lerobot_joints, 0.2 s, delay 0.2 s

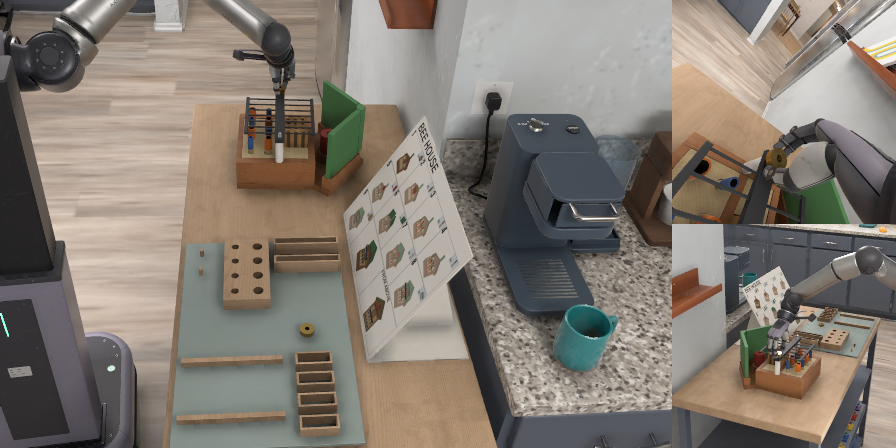R joints 138 39 -75 88 87 -56 -109, 265 -630 977, 0 0 -100, 92 -39 0, 21, tips 13 23 104, 20 56 105, 5 57 105, -9 34 54. Torso joints 799. Base. Camera -1289 -403 1897, 74 -19 -65, -19 -98 6
{"j1.pos": 138.4, "j2.pos": 38.9, "j3.pos": -74.8, "j4.pos": 88.0, "j5.pos": 86.6, "j6.pos": -55.8, "j7.pos": -108.8, "grip.pos": 26, "thumb_x.pos": 13.4, "thumb_y.pos": 23.1, "thumb_z.pos": 104.3, "index_x.pos": 20.2, "index_y.pos": 56.2, "index_z.pos": 105.2, "middle_x.pos": 5.3, "middle_y.pos": 56.5, "middle_z.pos": 104.9, "ring_x.pos": -8.5, "ring_y.pos": 33.8, "ring_z.pos": 53.6, "t1.pos": 798.7, "forward.pos": 0.0, "left.pos": 0.0, "turn_left.pos": 0.0}

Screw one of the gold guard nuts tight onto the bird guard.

{"j1.pos": 134.2, "j2.pos": 28.3, "j3.pos": -71.0, "j4.pos": 99.4, "j5.pos": 99.1, "j6.pos": -33.3, "j7.pos": -85.1, "grip.pos": 7, "thumb_x.pos": 13.9, "thumb_y.pos": 34.3, "thumb_z.pos": 101.4, "index_x.pos": 19.3, "index_y.pos": 49.9, "index_z.pos": 103.4, "middle_x.pos": 5.2, "middle_y.pos": 50.8, "middle_z.pos": 103.2, "ring_x.pos": -8.5, "ring_y.pos": 33.8, "ring_z.pos": 50.9, "t1.pos": 797.9, "forward.pos": 0.0, "left.pos": 0.0, "turn_left.pos": 0.0}
